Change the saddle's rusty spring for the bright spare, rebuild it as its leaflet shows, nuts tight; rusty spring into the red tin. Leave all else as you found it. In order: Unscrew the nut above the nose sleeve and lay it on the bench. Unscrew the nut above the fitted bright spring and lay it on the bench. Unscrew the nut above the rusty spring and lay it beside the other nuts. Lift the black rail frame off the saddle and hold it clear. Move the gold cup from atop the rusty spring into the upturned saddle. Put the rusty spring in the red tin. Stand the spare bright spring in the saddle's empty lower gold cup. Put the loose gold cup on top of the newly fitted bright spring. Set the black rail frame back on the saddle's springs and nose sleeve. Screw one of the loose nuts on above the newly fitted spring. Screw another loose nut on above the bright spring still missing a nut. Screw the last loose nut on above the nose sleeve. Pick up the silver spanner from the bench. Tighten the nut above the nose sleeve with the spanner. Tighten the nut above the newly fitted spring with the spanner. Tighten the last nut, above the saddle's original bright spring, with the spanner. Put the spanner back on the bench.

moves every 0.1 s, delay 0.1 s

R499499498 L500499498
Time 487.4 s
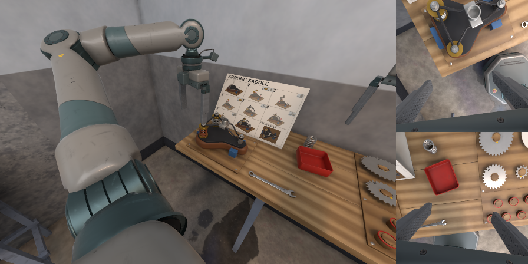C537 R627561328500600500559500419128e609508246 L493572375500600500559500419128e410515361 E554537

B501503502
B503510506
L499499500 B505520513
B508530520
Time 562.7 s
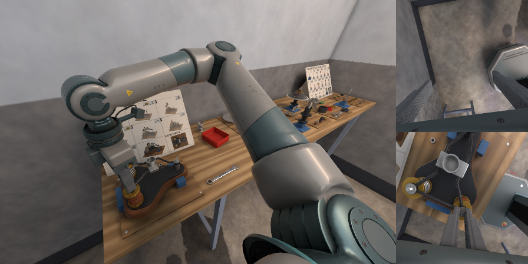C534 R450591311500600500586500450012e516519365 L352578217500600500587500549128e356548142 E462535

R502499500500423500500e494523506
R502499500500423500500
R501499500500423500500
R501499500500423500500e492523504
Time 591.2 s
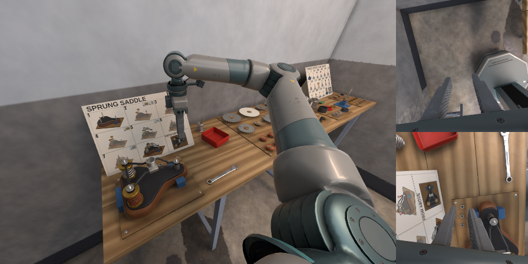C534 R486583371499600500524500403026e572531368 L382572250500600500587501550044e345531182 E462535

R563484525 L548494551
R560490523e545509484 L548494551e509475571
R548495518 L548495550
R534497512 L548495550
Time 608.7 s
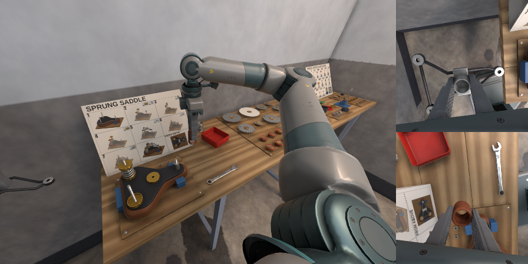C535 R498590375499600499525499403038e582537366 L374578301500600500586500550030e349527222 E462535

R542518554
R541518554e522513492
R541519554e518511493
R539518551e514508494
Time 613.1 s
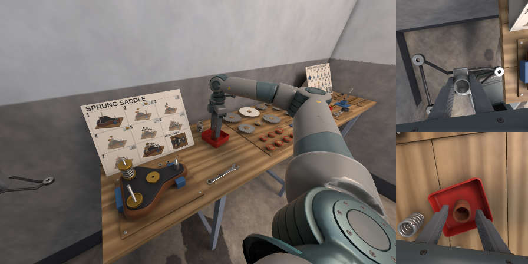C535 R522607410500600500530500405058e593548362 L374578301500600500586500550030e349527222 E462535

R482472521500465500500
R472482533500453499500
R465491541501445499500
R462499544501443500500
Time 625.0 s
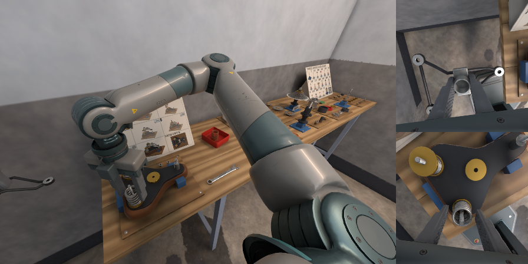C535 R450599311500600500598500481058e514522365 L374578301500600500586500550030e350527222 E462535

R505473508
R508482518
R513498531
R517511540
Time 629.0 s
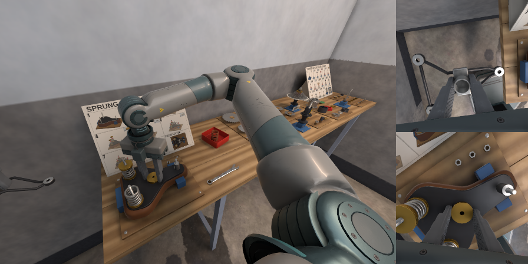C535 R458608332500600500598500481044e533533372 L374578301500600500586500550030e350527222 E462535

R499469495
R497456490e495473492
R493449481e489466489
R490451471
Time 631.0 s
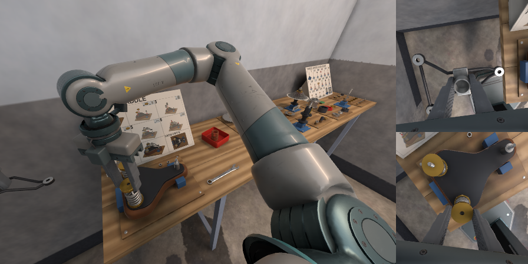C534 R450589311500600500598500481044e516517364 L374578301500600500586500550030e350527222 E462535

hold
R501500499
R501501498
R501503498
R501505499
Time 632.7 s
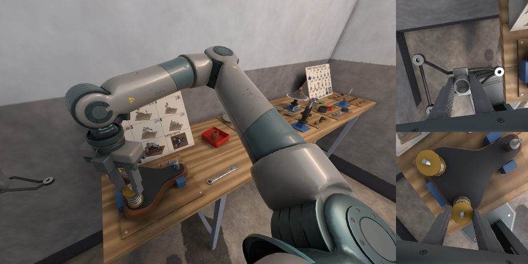C534 R450595311500600500598500481044e515520365 L374578302500600500586500550030e350527222 E462535

R501498500
R502497500
hold
hold
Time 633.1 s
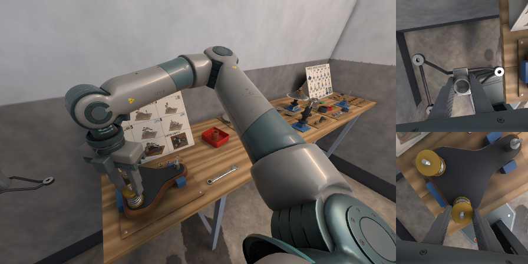C535 R450595311500600500598500481044e515520365 L374578301500600500586500550030e350527222 E462535

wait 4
R501498499
hold
R501499498
hold
R501501499
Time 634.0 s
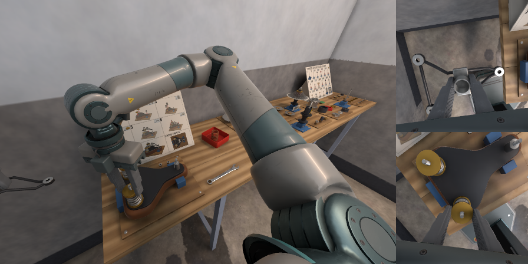C535 R450594311500600500598500481044e514520364 L374578301500600500586500550030e350527222 E462535

hold
R502501499
R502501499
R502501500
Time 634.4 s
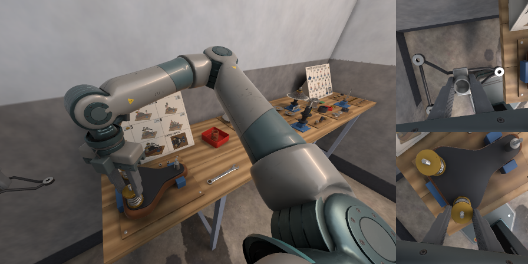C535 R450595311500600500598500481044e514520364 L374578301500600500586500550030e350527222 E462535

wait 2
R501499500500500500500
hold
R501499499
hold
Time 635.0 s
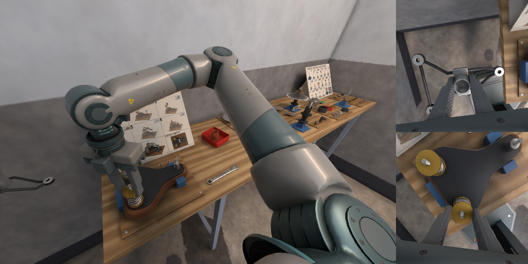C535 R450595311500600500598500481044e514520364 L374578301500600500586500550030e350527222 E462535

R501499499500500500513
hold
hold
hold
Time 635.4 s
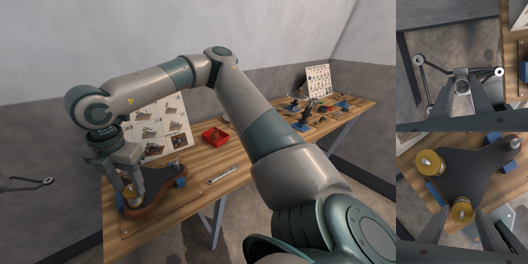C535 R450595311500600500598500481057e514520364 L374578301500600500586500550030e350527222 E462535

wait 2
R502493500
R503486501 L502498500
R511476506 L508498502
R521470512 L516498505
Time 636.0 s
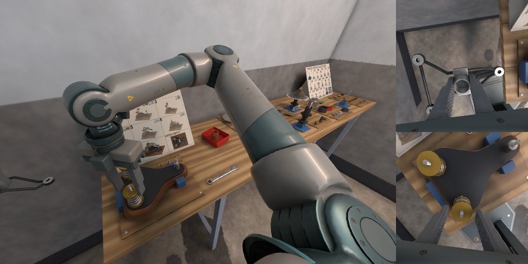C534 R450591311500600500598500481057e516518364 L375578302500600500586500550030e350527222 E462535

R536469522 L532499511
R548473530e563496510 L546500516
R557480536e572503510 L559500521
R560484538e576508508 L565501524
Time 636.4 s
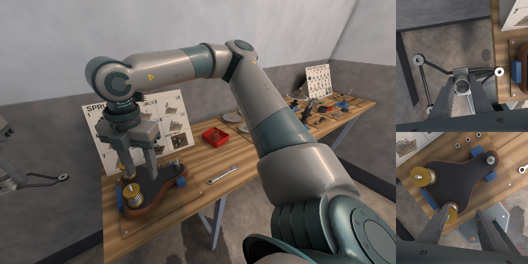C534 R464582320499600500598501481057e535516367 L387578306500600500586500551030e353526230 E462535

R561489538e576514505 L568500525
R560491538e576518502 L568501525
R560493538e575521498 L568501524
R560494538e573524494 L567502524
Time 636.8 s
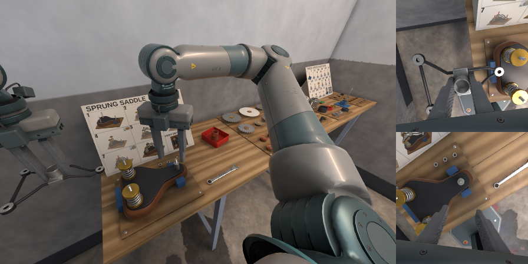C535 R483579333499600500598501481057e560521367 L409579315500600500586501550030e361523246 E462535

R561496538e571524489 L567502524
R560497538 L567502524
R560498538 L567502524
R559498538 L567502524e545495545
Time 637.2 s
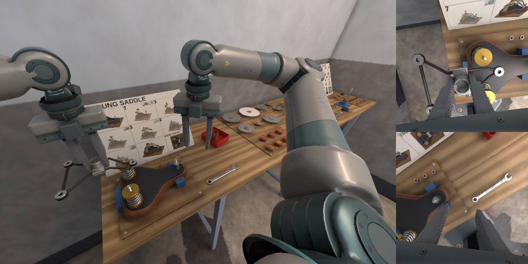C535 R503578346499600500598501481057e584530363 L431581323500600499586501550030e374520261 E462535

R557499536 L566503524e548496543
R553499533 L564504523e549497540
R542500526 L554505519
R529499518 L542506514
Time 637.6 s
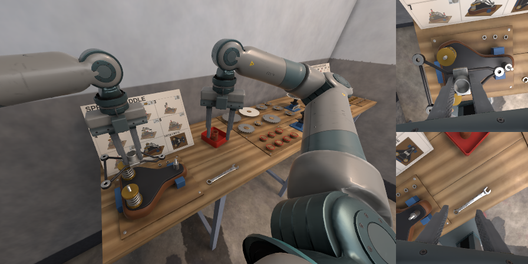C535 R522578358499600500598501481057e601538355 L454582332500600499586501550030e389519275 E462535

R515499510 L525509508
L511510502
L503508499
hold
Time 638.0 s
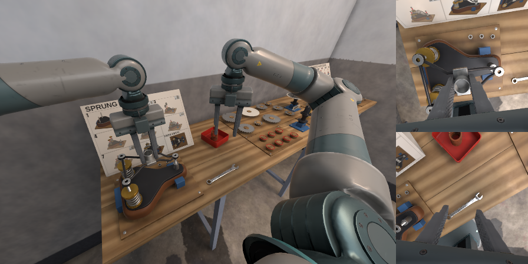C535 R525578360500600500598500481057e604540354 L459586333500600500586500550030e394521279 E462535

hold
hold
hold
hold
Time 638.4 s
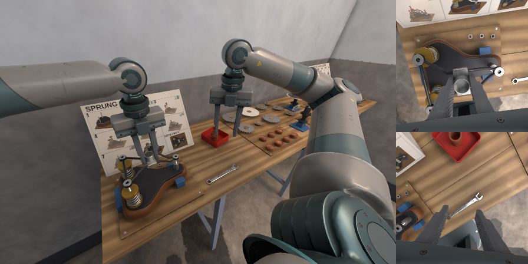C535 R525578360500600500598500481057e604540354 L459586333500600500586500550030e393521279 E462535

R499499498 L498498498
R498498497
L498498498
hold
hold
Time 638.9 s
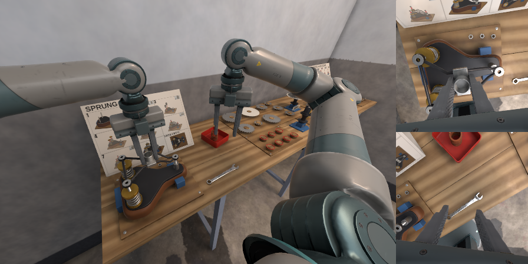C535 R524578360500600500598500481057e603540354 L458586333500600500586500550030e393521278 E462535

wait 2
L500501498
L500503498
L500505498
L500505498
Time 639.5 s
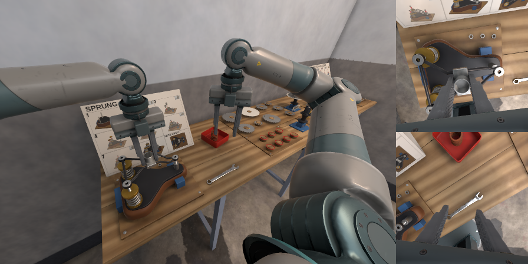C535 R524578360500600500598500481057e603540354 L458587333500600500586500550030e393522279 E462535

L500506498
L500506498
L500506498
L500505498
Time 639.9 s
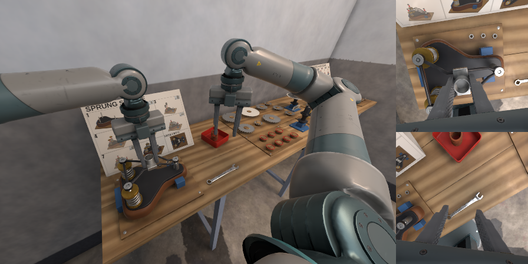C535 R524578360500600500598500481057e603540354 L458590333500600500586500550030e393523279 E462535

L499505498
L499505499
L499504499
L500502499
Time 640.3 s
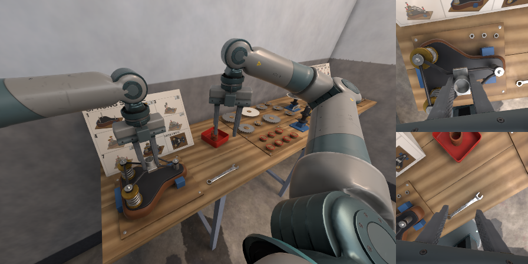C535 R524578360500600500598500481057e603540354 L458592333500600500586500550030e392525279 E462535

hold
hold
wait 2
L500499498500500500514
hold
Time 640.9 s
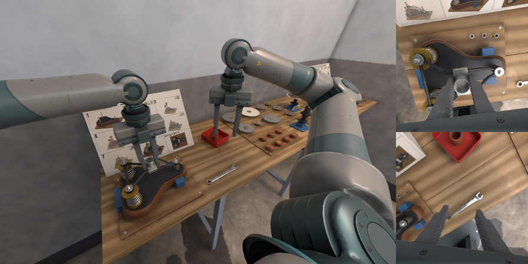C535 R524578360500600500598500481057e603540354 L458593333500600500586500550030e392525279 E462535

hold
hold
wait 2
R500499499500500500468 L500493499
L500486499
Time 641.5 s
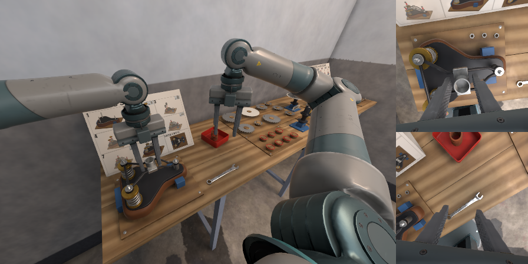C535 R524578360500600500598500481056e603540354 L458593333500600500586500550044e392525279 E462535

L499476498
R499499498 L496470496
R494501498 L485470490e492482487
R486504499 L473474483
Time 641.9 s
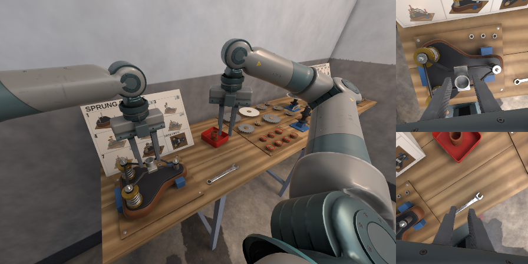C535 R524578360500600500598500481025e603540354 L458585333500600500586500550044e392520277 E462535

R472510500500501500500 L458480474
R459516500500502500500e470490517 L448485468
R448521501500502500500e459491522 L442490465
R442525501500502500500e452493524 L441492464
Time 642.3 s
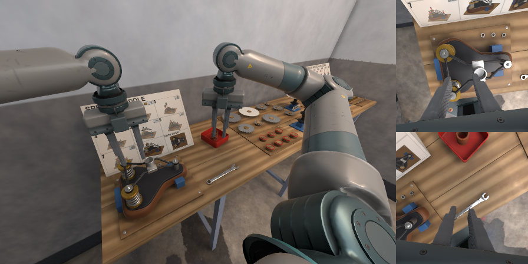C535 R515582360500600500598500480025e594537360 L444579325500600500586500550044e379517266 E462535

R440527501501502501500e446497524 L441495464
R439528501501503501500e445497522 L442496464
R439529501 L441497463
R440530501500503501500 L441498463
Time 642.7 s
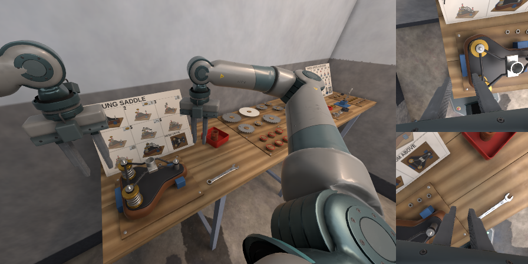C535 R495591361501600500597499477025e576536367 L425577314500600500586500550044e365519250 E462535

R440532501 L441499463
R442533501500503501500 L441500464
R447535501501502501500 L441500464
R454535501501502501500 L441500464e476512447
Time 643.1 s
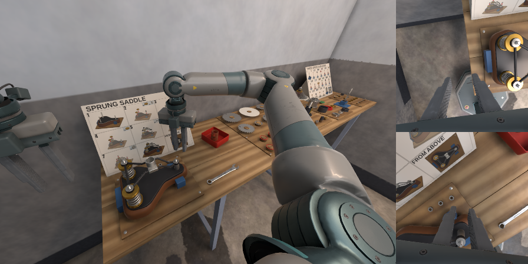C535 R476602362501600499597499474025e558539372 L405577302500600500586500550044e354524232 E462535

R468531500 L444500465e480511449
R481523500501501501500 L449500468e484510454
R492513500 L461501475
L473500483
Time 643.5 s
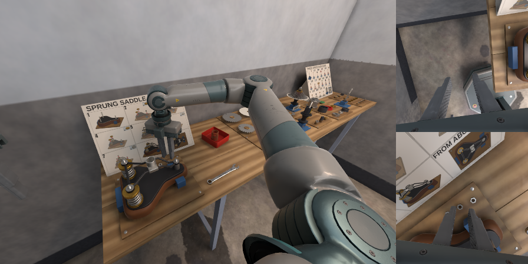C535 R465612363500600500596500473025e549542374 L387577291500600500586499550044e348527216 E462535

L486500490
hold
hold
hold
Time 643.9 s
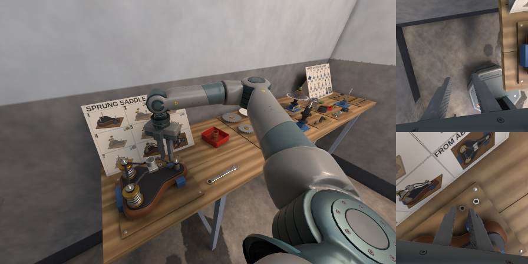C535 R465613363500600500596500473025e549543374 L381578288500600500586500550044e347528212 E462535

hold
hold
R501499500 L501499500
L502499500
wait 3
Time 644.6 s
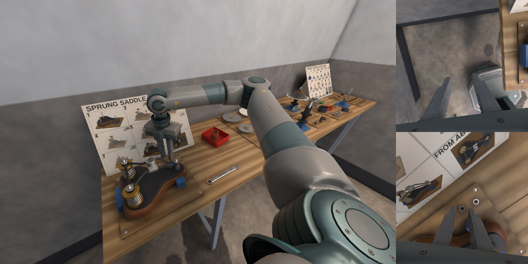C535 R465613363500600500596500473025e549543374 L382578288500600500586500550044e347528213 E462535

R501499499
hold
R501500499
R501503500
R501507500500501500500
R501514500
R501518499e498507501
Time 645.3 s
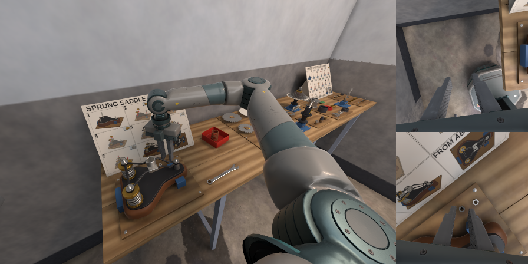C535 R465615363500600500596500472025e549544374 L382578288500600500586500550044e347528213 E462535

R501517499
R501513499
hold
R500503499
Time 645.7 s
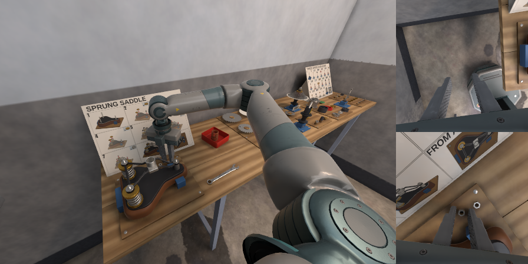C535 R465620363500600500596500472025e549546374 L382578288500600500586500550044e347528213 E462535

R500500499
hold
hold
R500499499500500500474
hold
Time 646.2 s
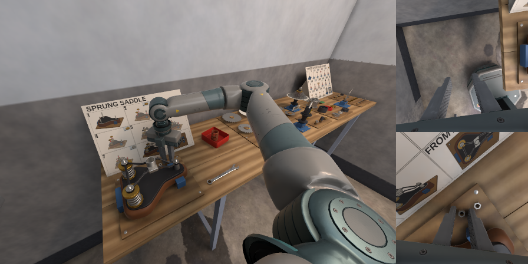C535 R465621363500600500596500472025e549546374 L382578288500600500586500550044e347528213 E462535

hold
R501499499
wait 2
R501492499500497500500
R500483499500492500500
R500466498500479500500
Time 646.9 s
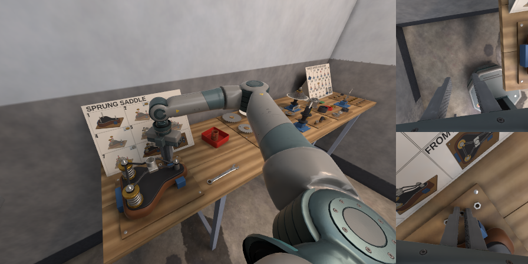C535 R465620363500600500596500473012e549545374 L382578288500600500586500550044e347528213 E462535

R499452495500466500500
R498440489500454500500
R495435482500448500500e491471496
R492436472500446499500e483469495
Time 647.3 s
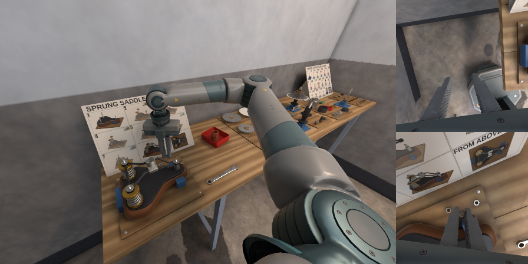C535 R464602360499600500598501520012e549538373 L382578288500600500586500550044e347528213 E462535

R489441463500445499500e476469494
R486451452500445499500
R484460444500444500500
R483473438500445500500
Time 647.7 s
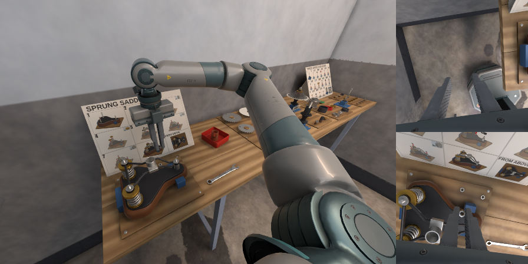C534 R461586349500600500573500569012e540529371 L382578288500600500586500550044e347528213 E462535

R482483434499445500500e453491493
R481495432499445499500e449496493
R481503432499446499500e446502492
R483510440499451500500e450507492
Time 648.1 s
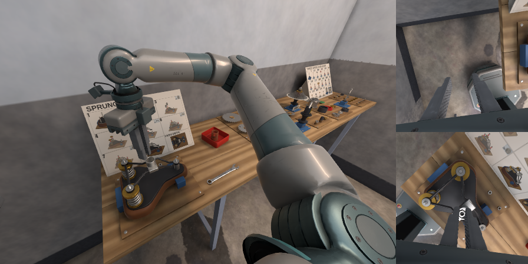C534 R453581325500600500509500600012e524526369 L382578288500600500586500550044e347528213 E462535

R486514450499458500500
R491515467499472501500
R496515482500484501500
hold
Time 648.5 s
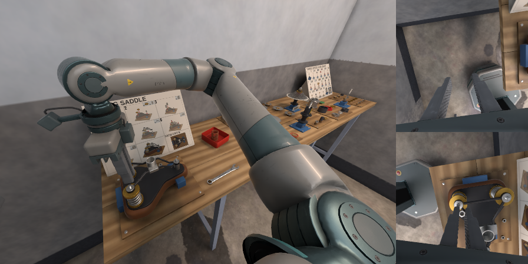C534 R450586311500600500471500596012e513529367 L382578288500600500586500550044e347528213 E462535

R501505498500498500500
hold
hold
hold
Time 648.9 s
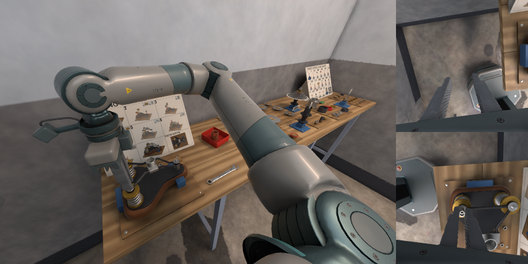C534 R449587311500600500469500595012e512530367 L382578288500600500586500550044e347528213 E462535

hold
hold
R502499500
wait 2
R502500500
R501501500
R501504500
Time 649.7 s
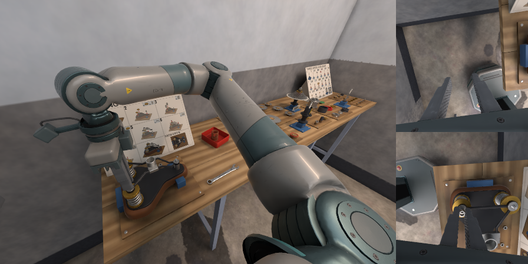C534 R450587311500600500469500595012e512530367 L382578288500600500586500550044e347528213 E462535

R501505500
R501506500
R502506500
hold
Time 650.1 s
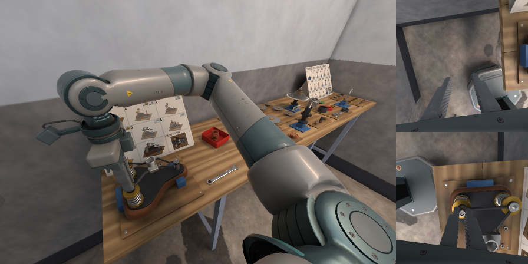C534 R449589311500600500469500595012e512532367 L382578288500600500586500550044e347528213 E462535

hold
hold
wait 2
R502499500500504500500
R502499500500523500500
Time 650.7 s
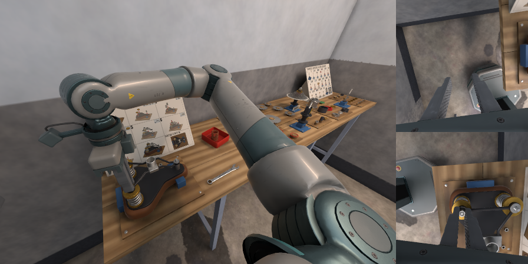C534 R450590311500600500469500595012e512532368 L382578288500600500586500550044e347528213 E462535

R502500500500546500500e505487498
R502500500500564500500
R502500500500572500500
R502500500500575500500e507479496
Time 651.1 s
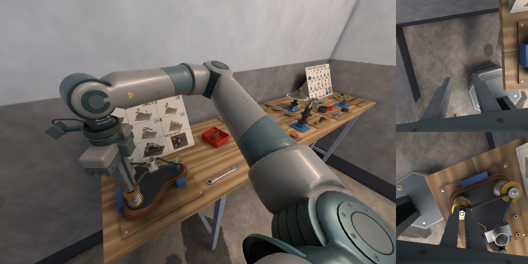C534 R449590311500600500519500598012e514527367 L382578288500600500586500550044e347528213 E462535

R502500500500576500500
R502500500500577500500
R502500500500578500500e504478493
R502500500500578500500
